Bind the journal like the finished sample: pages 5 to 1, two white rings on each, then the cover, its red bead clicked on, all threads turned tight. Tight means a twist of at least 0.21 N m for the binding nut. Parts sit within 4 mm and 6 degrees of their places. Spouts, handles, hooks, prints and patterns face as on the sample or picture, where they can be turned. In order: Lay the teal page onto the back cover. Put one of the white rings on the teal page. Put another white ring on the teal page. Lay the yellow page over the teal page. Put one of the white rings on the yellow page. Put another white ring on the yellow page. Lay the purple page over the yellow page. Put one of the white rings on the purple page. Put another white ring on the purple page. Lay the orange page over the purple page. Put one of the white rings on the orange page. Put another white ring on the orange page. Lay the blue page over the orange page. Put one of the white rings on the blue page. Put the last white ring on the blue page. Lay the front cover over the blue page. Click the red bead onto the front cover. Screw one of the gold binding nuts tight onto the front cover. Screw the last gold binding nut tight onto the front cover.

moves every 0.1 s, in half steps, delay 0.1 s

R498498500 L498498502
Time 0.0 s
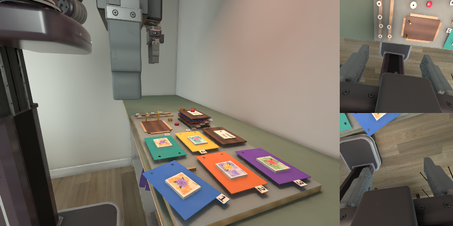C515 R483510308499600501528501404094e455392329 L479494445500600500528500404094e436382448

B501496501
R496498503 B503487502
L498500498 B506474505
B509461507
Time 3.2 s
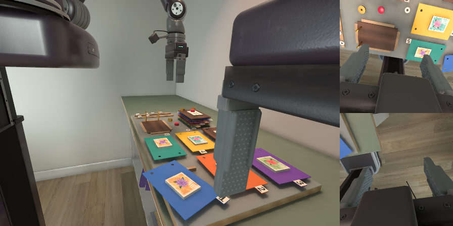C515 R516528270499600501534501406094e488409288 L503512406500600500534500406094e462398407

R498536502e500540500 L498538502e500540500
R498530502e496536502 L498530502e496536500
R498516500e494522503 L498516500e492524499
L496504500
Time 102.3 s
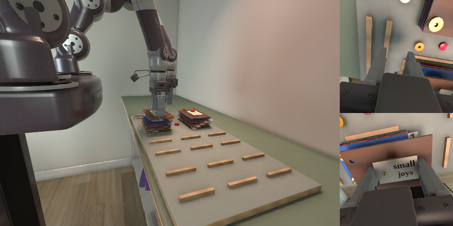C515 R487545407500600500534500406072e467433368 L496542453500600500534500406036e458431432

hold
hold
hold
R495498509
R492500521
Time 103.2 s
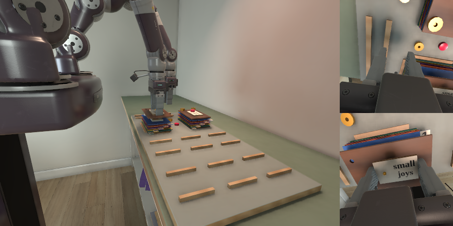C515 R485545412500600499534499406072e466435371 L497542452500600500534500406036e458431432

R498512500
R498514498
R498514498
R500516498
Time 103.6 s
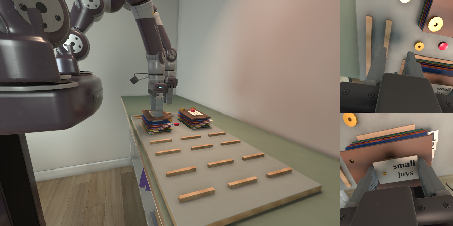C515 R485548414500600500534500406072e466438373 L496542452500600500534500406036e458431432

hold
R500502498502500500500
hold
hold
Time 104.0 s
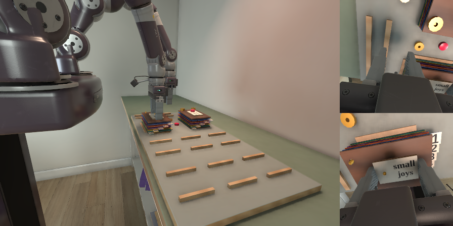C515 R485551414500600500534500406072e467439374 L496542452500600500534500406036e458431432

R498498496500500500513
hold
hold
hold
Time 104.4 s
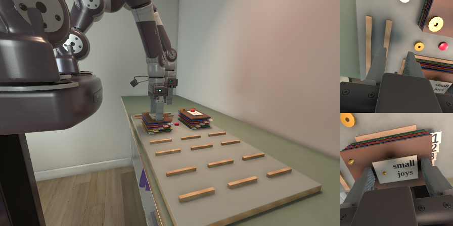C515 R485551414500600500534500406085e467439374 L496542452500600500534500406036e458431432

R500496498
R500484498
R501468494 L500498496
R508458475 L504504481
R515456452 L512512465
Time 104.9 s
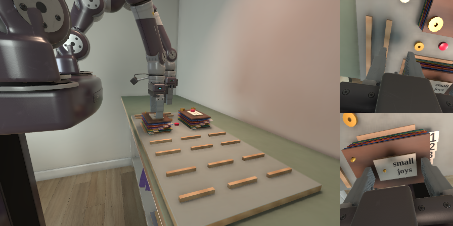C515 R485547414500600500534500406085e466437372 L496542452500600500534500406036e458431432

R525468425 L524522437
R531482406 L534530416
R536490398 L537536406
R536492398 L535536408
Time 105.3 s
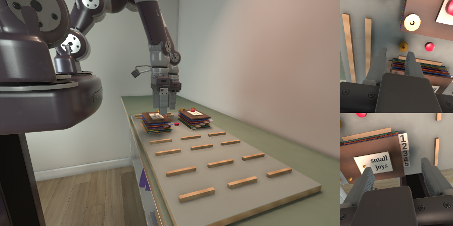C515 R490541400500600501534501406085e468428362 L501547440499600500534501406036e464434426

R536494398 L527526429
R536492398 L517518452
R534492400 L508508477
R531494406 L501500492
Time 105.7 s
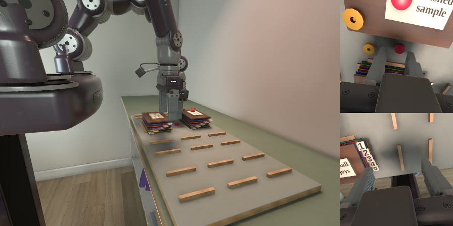C515 R498539379499600501534501406085e471423350 L508554425499600501534501406036e470439418

R523496427
R515496452
R508498477
R501498492498500498500
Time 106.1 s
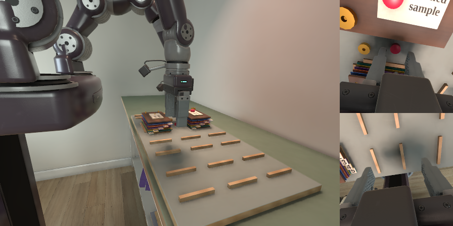C515 R503538363499600501534501406085e474421341 L508554424500600500534500406036e470439417

hold
hold
hold
hold
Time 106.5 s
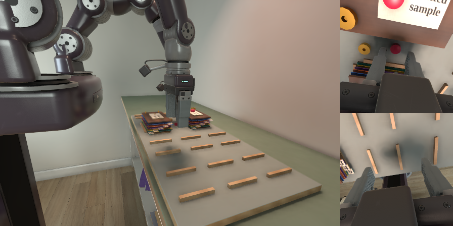C515 R503538362500600500534500406085e474421341 L508554424500600500534500406036e470439417

R498500500 L498500500
R498500502 L498500502
hold
R498498500
hold
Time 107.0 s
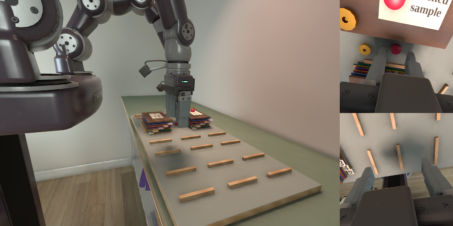C515 R503538362500600500534500406085e474421341 L508554425500600500534500406036e470439418

hold
L498508498
L498518500
L498524500
L500526500
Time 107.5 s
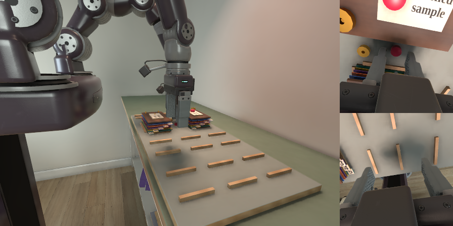C515 R503538362500600500534500406085e474421341 L508557425499600500534500406036e471441418

L500522500
L498514498
L498506498
hold
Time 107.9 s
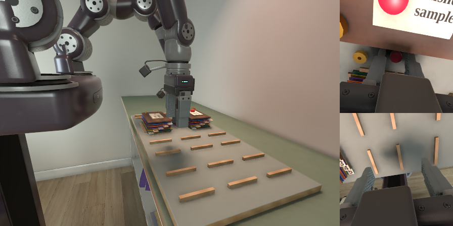C515 R503538362500600500534500406085e474421341 L508561425500600500534500406036e473444418

hold
L500498500500500498464
hold
L498498500
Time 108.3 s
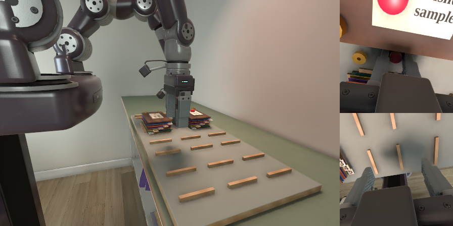C515 R503538362500600500534500406085e474421341 L508561425500600500534500406021e473445418

hold
L498496500
L498484500
L498466498
L498438498
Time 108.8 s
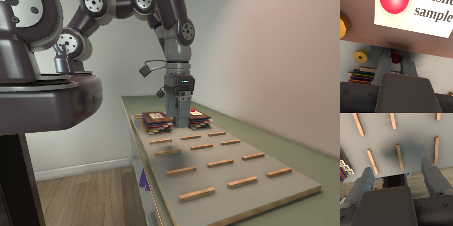C515 R503538363500600500534500406085e474421341 L508559425501600500534500406020e472444418

L496418498
L488414497
L473424495
L447448491
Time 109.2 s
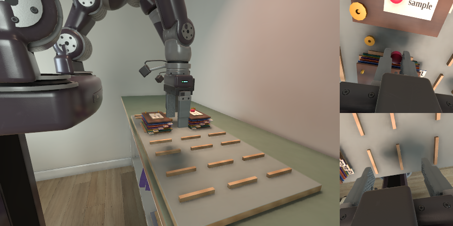C515 R503538362500600500534500406085e474421341 L507543424501600500534500406020e465433417

L424472486
L412488483
L410496481
L432502487
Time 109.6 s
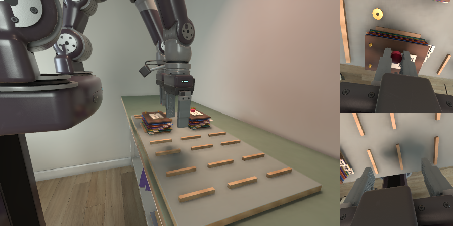C515 R503538362500600500534500406085e474421341 L491538421501600500534500406020e454423415

L459504492
L481504496
hold
L498500498
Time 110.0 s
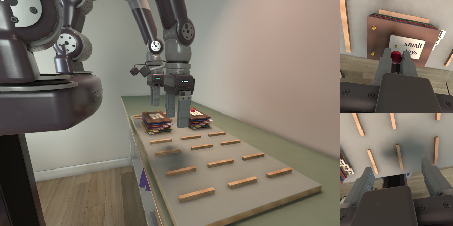C515 R503538363500600500534500406085e474421341 L483538420501600500534500406020e449421414

hold
hold
hold
L498514500
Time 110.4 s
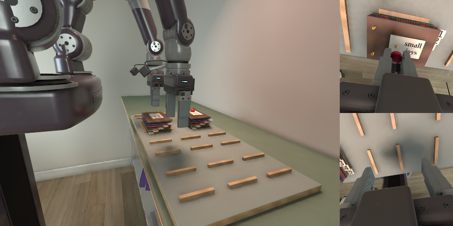C515 R503538362500600500534500406085e474421341 L483539420500600500534500406020e450421414

L500530500
L500534500
L498530500
L498524500
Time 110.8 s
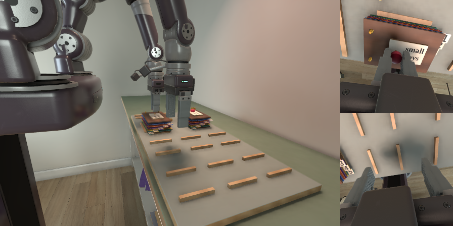C515 R503538363500600500534500406085e474421341 L484545420500600500534500406020e453424415

L498518498
L498514498
L498514500
L498520498
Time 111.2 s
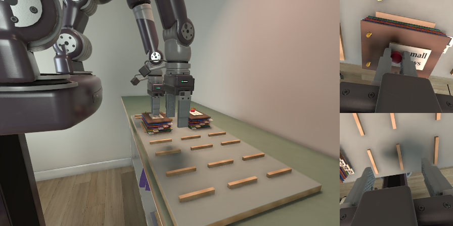C515 R503538362500600500534500406085e474421341 L483548420500600500534500406020e456427415

L498524498
L498526500
L498524500
L498516500
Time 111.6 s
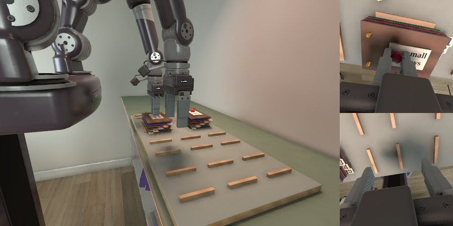C515 R503538362500600500534500406085e474421341 L484548420501600501534500406020e457427415

L498508500
L498498500
L498490498
L498490498
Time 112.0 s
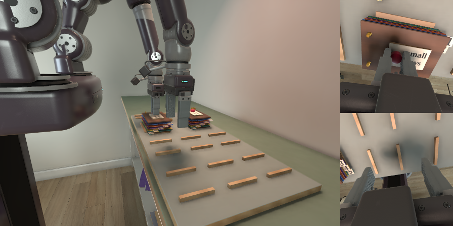C515 R503538363500600500534500406085e474421341 L484548420500600500534500406020e456427415

hold
hold
L498498500
hold
L498502500
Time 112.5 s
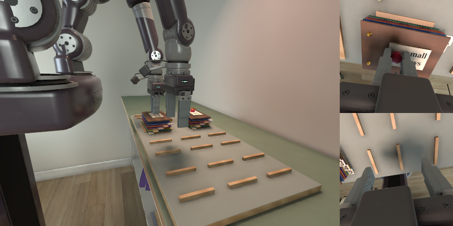C515 R503538363500600500534500406085e474421341 L483547420500600500534500406020e455426415

L498506498
hold
L498500500500500500516
hold
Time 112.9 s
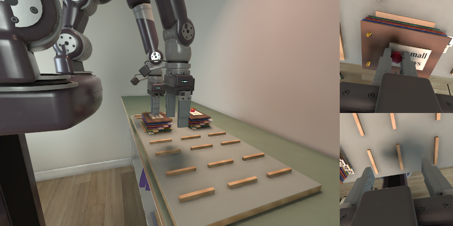C515 R503538362500600500534500406085e474421341 L483548420500600500534500406021e456427415

hold
L500498498
L500496498
L500484500
L502472504500498500500
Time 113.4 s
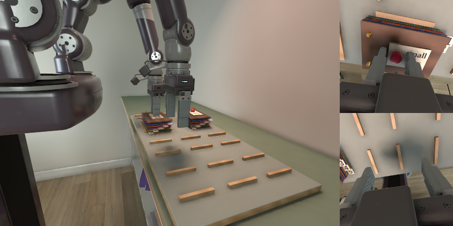C515 R503538362500600500534500406085e474421341 L483548420500600500534500406036e456427415

L514468519500490500500
L528470535500480500500
L543484552500470500500
L553498563500466500500
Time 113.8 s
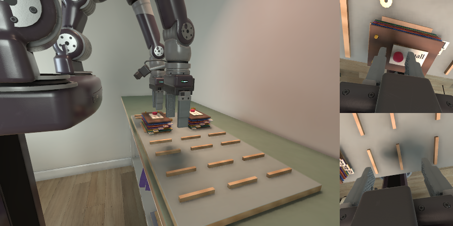C515 R503538362500600500534500406085e474421341 L487542424500600500541500409036e453424417

L555504567500464500500
L555504567502462500500
L555504565502462500500
L555504565502462500500
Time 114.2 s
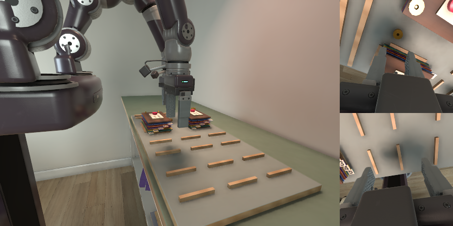C515 R503538363500600500534500406085e474421341 L499542438500600499564500423036e459429424

L557504567502462500500
L555506567502464498500
L550510559502466498500
L543516550502468498500
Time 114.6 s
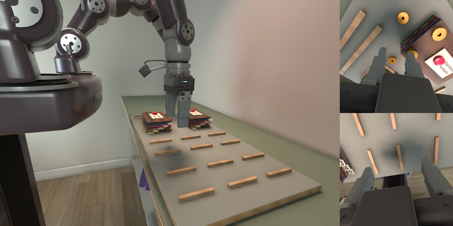C515 R503538363500600500534500406085e474421341 L511543452499600499582500443036e466437432

L530526535502478500500
L516536518
L507538505502498498500
L500532500
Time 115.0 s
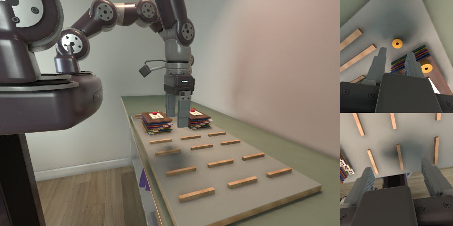C515 R503538363500600500534500406085e474421341 L518548460499600499590501457036e471446437

L498518498
hold
hold
hold
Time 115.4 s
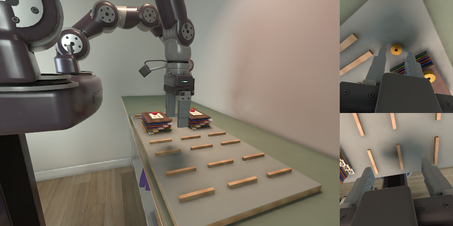C515 R503538363500600500534500406085e474421341 L518553461500600500591500458036e472449438

L500508500500510500500
L500518500500520500500
L498526498500524500500
L498526498500522500500
